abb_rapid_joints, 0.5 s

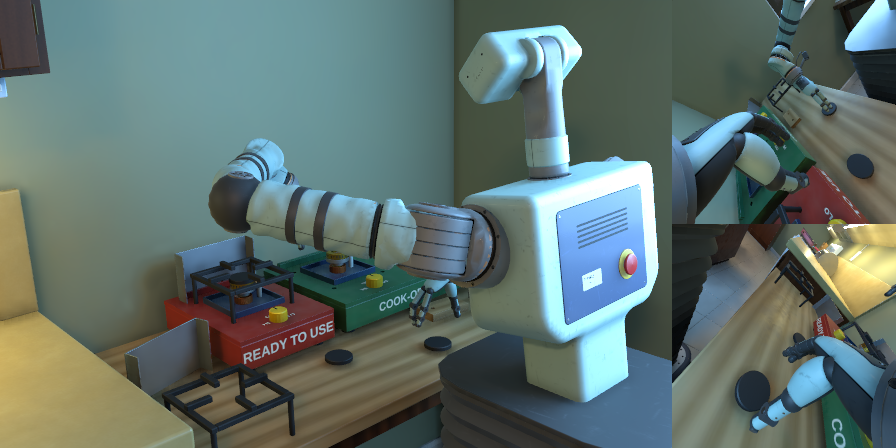R joints 39 52 -44 127 84 -74 14, 371 -89 70, 1 3 -100, 28 96 3, 81, tips 13 -9 104, 20 88 105, 5 89 106. L joints 96 60 -77 87 153 -78 -36, 515 111 254, -1 -3 -100, 13 99 -3, 50, tips 13 -8 104, 20 -71 105, 6 -71 106. Torso joints 227. Base. Camera -661 1021 724, 74 -61 -28, -64 -76 -4
T_ROB_R: MoveAbsJ [38.8,52.1,-43.8,127.2,84.2,-73.9,14.1], vmax, fine, tool0;
T_ROB_R: g_MoveTo 80.6;
T_ROB_R: Set_thumb [12.5,-9.4,103.6];
T_ROB_R: Set_index [20.0,88.2,104.6];
T_ROB_R: Set_middle [5.5,88.8,105.5];
T_ROB_L: MoveAbsJ [95.7,60.2,-76.7,87.0,153.5,-77.8,-35.7], vmax, fine, tool0;
T_ROB_L: g_MoveTo 50.2;
T_ROB_L: Set_thumb [13.0,-8.2,104.5];
T_ROB_L: Set_index [20.0,-70.6,105.4];
T_ROB_L: Set_middle [5.6,-71.3,105.5];
Set_torso [227.3];
Set_base [0.0,0.0,0.0];

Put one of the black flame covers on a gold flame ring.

T_ROB_R: MoveAbsJ [38.1,51.6,-44.3,126.1,84.2,-72.9,11.4], vmax, fine, tool0;
T_ROB_R: g_MoveTo 80.4;
T_ROB_R: Set_thumb [12.6,-9.4,103.7];
T_ROB_R: Set_index [20.2,88.4,104.5];
T_ROB_R: Set_middle [5.4,89.1,105.5];
T_ROB_L: g_MoveTo 50.1;
T_ROB_L: Set_thumb [13.0,-8.3,104.5];
T_ROB_L: Set_index [19.9,-70.8,105.4];
T_ROB_L: Set_middle [5.6,-71.1,105.5];
Set_base [0.0,0.1,0.0];
